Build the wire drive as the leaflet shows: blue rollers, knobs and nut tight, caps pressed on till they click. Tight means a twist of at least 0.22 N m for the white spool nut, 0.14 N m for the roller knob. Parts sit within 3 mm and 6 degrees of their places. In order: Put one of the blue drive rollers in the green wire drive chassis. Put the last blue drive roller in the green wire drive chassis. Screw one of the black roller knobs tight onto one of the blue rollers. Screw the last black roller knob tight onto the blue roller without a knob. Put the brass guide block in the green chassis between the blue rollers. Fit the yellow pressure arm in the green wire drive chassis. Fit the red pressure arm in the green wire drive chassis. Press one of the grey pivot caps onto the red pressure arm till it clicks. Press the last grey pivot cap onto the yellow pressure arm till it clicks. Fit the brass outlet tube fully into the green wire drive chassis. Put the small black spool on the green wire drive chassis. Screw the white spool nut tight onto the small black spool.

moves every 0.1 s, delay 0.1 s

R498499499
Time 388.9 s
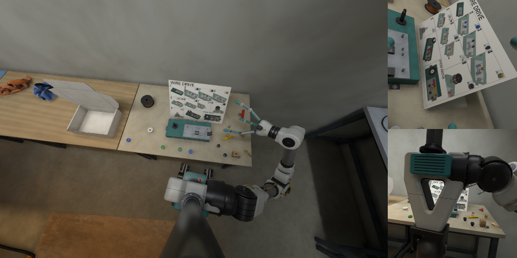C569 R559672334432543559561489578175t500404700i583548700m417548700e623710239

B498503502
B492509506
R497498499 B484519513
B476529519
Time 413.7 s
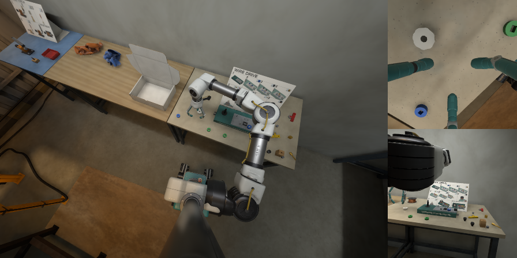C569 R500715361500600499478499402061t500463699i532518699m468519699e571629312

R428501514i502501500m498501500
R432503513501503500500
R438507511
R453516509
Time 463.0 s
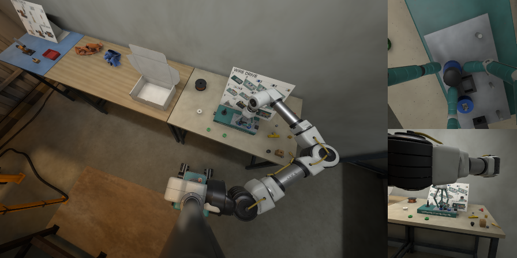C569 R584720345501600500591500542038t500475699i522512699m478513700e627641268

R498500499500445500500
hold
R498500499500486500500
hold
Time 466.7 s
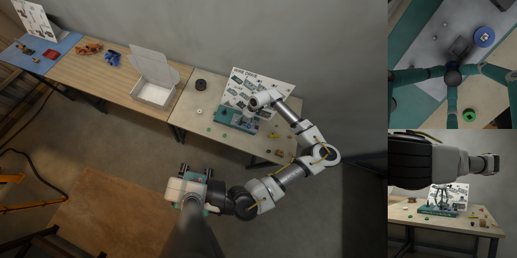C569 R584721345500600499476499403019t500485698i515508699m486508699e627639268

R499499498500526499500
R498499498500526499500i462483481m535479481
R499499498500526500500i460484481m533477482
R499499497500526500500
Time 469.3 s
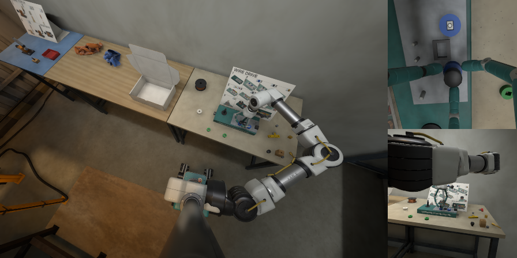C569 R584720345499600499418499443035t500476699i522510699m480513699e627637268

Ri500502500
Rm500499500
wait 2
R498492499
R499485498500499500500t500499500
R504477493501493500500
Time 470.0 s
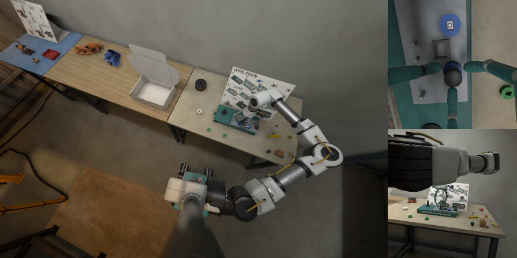C569 R584720345499600499418499443038t500475699i522513700m478513700e627637268

R510474487501486500500t500498500i502501500m498501500
R518478478501476500500t500498500
R524486471500468500500t500498500i502501500m498501500
R530493465500461499500t500498500
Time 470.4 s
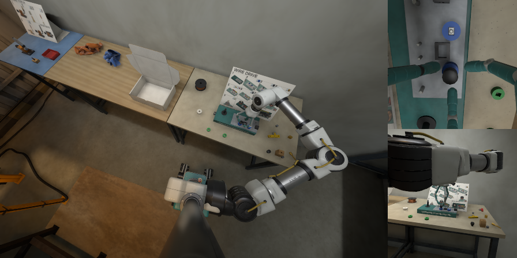C569 R587713342499600500425500434041t500473699i523514700m477514700e629635263

R533497462500457499500t500498500i502501500m498501500
R534499460500455500500t500498500i502501500
R534499459500454500500t500498500i502501500m498501500e515515452
R535500459500454500500t500498500i502501500m498501500e513514451
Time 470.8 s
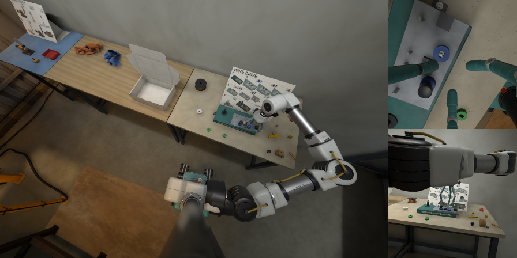C569 R596711332500600500459500409046t500470700i525515700m475515700e634638250

R534500460500454499500t500498500i502501500m498501500
R534500460500454499500t500498500i502501500m498501500
R534500460499454499500t500498500i502501500m498501500
R535500460499453499500t500498500i502501500m498501500
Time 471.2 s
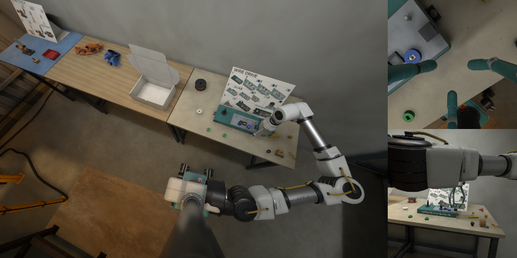C569 R607711320500600501507501400051t500468700i528516700m472516700e638642235

R535500459499453500500t500498500i502501500m498501500
R535500459500453500500t500497500i502501500m498502500
R534500460500454500500i502501500
R532501462500457499500t500498500i502501500m498501500
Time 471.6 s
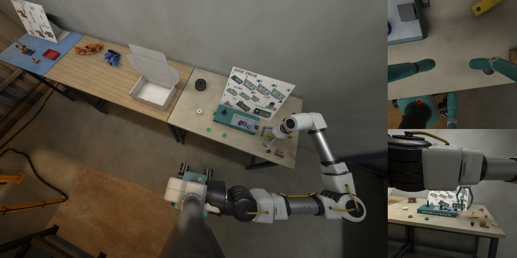C569 R619711308500600500553500415057t500465700i530517700m470517700e639648220

R529504466500461499500t500498500i502501500m498501500
R523510472500468499500
R517517479499475500500
R510519487
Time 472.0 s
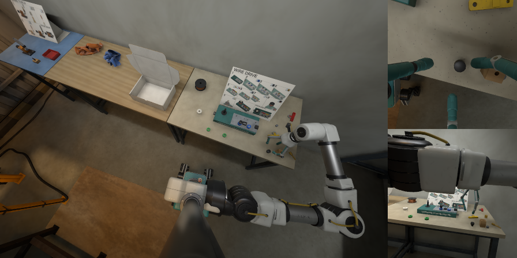C569 R628712297500600501584500445062t500462699i532518700m468519700e637653208

R505518493499492500500
R501512497
hold
hold
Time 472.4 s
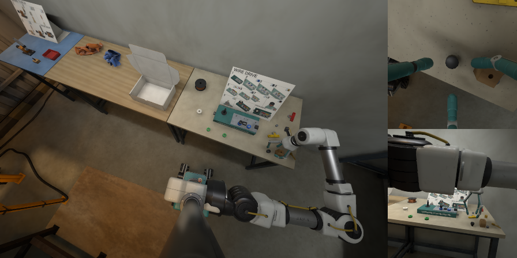C569 R631718294500600500590500457062t500462699i532518700m468519700e637655205

hold
hold
R498500499501494500500t500502500i499499500m501499500
R497501499501487500500t500504499i494497499m506496499
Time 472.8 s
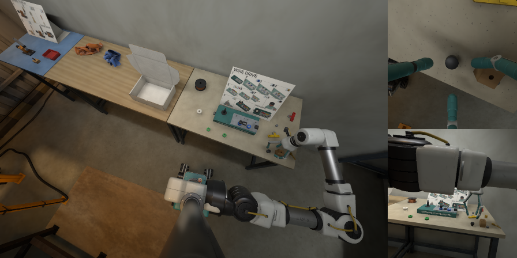C569 R631718294500600500590500457062t500462699i532518700m468519700e637655205

R497502500500478500500t500502500i498499500m502499500
R497504500500470500500t500504500i496498500m504498500
R498508501500466499500t500504500i496498500m504498500
R498513500500465500500t500505500
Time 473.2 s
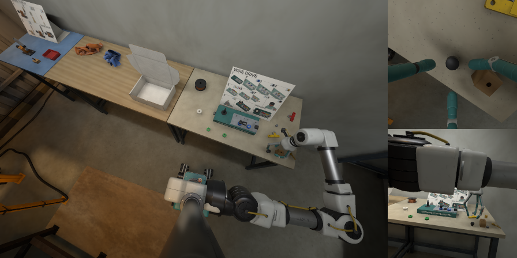C569 R631719294500600500598500479052t500467699i528516699m472516700e637655204

R498521499500473500500t500500501i499500500m501500500
R498528499500483500500t500505499i494496498m507496498
R498532499t500502500i499499500m501499500
R498530499t500505499i495497499m505497499
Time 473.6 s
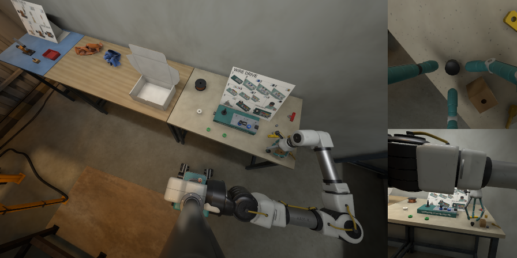C569 R631726294500600500600500506040t500472699i522513698m478513698e636655204

R498523499t500500501i502501501m497501501
R498515500t500501501i500500501m501500501
R498509499t500504500i498499501m503499501
Rt500506500m504498500
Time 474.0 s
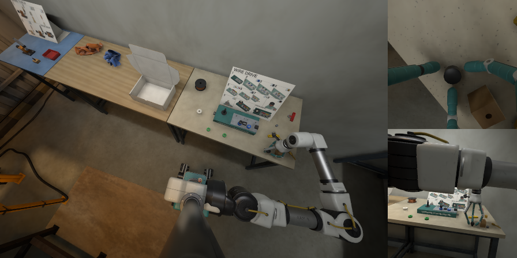C569 R631733294500600500600500508039t500474700i523513699m478513700e636655204

Rt500505500i496498500m504497500
Rt500505500i496498500m504497500
Rt500505500i496498500m504497500
Rt500505500i496498500m504498500
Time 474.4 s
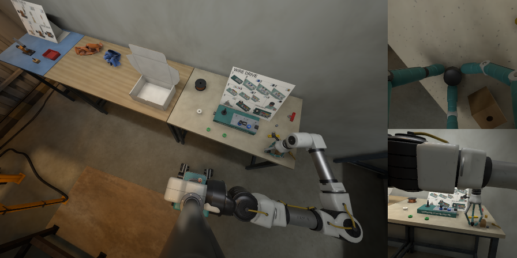C569 R631734294500600500600500508025t500481700i517510699m484509700e636655204

Rt500501500i496498500m501500500
Rt500504498i495497498m506497498
Rt500511496i487492495m514492495
Rt500517494i480488492m521487491
Ri480488492m521487491
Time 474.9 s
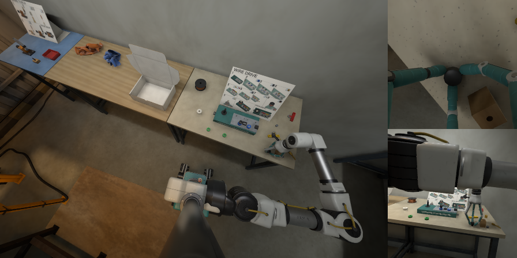C569 R631734294500600500600500508022t500484699i515509699m485509700e636655204

hold
hold
R498492500
R498483500
R498470500
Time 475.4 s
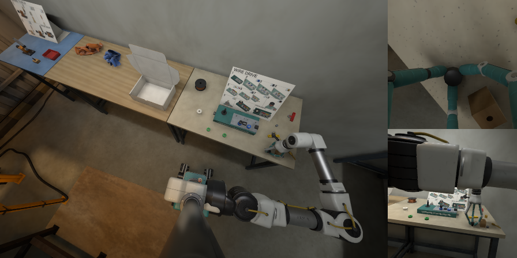C569 R631733294500600500600500508020t500484699i515509699m486509699e636655204

R497461501500498500500
R491454508500492500500
R485453517500484500500
R477463528500475500500
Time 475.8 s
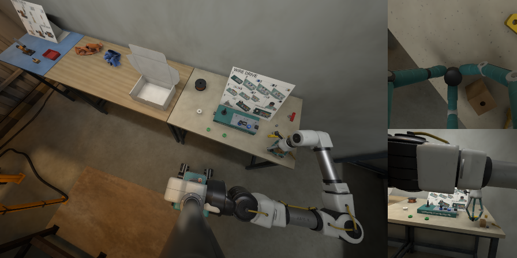C569 R631723295500600501600500510020t500484699i515509699m486509699e637655205

R472475536499469500500
R469488540499465500500
R467495542499463500500
R466498543500463500500t500515495i479489491m521487491
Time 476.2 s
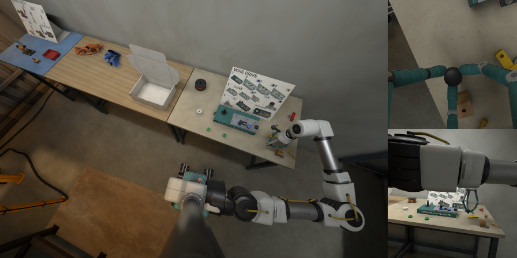C569 R624714305500600500593500538020t500484699i515509699m486509699e638651217

R466499543501463500500e498488550
R466500543501463500500e496488550
R467500543501463500500
R468500542501463500500
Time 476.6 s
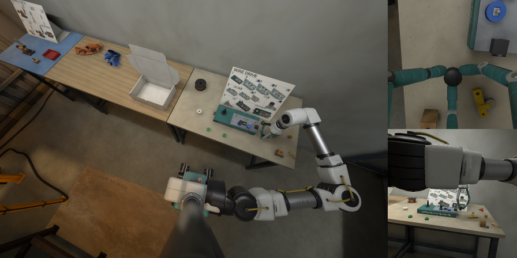C569 R614714318500600500571500571020t500484699i514509699m485508699e638647232

R469499541501464500500
R471499536501467500500
R474500531500472500500
R479501525500477500500
